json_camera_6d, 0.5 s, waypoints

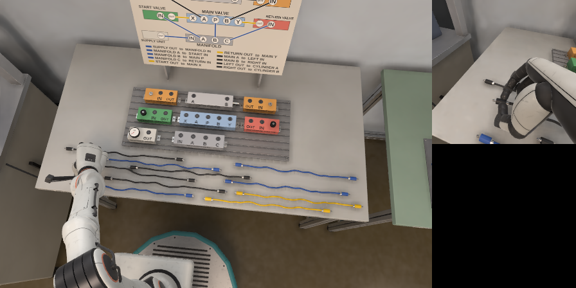R -536 77 1242, -49 28 82, 7 -93 36, 0, tips 24 49 154, 28 75 156, 9 64 88, -14 60 79, -31 59 72. Base. Camera 1230, 0 -32 -95
{"arm": {"position": [-0.536, 0.077, 1.242], "rotation": [-0.867, -0.237, -0.439, 0.072, -0.930, 0.360], "gripper": 0.000, "thumb": [0.024, 0.049, 0.154], "index": [0.028, 0.075, 0.156], "middle": [0.009, 0.064, 0.088], "ring": [-0.014, 0.060, 0.079], "little": [-0.031, 0.059, 0.072]}, "base": [0.000, 0.000, 0.000]}

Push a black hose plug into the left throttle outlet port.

{"arm": {"position": [-0.456, -0.009, 1.207], "rotation": [-0.986, -0.017, -0.164, -0.036, -0.949, 0.314], "gripper": 0.000, "thumb": [0.028, 0.070, 0.144], "index": [0.031, 0.055, 0.143], "middle": [0.009, 0.064, 0.088], "ring": [-0.015, 0.061, 0.078], "little": [-0.031, 0.059, 0.072]}, "base": [0.000, 0.000, 0.000]}
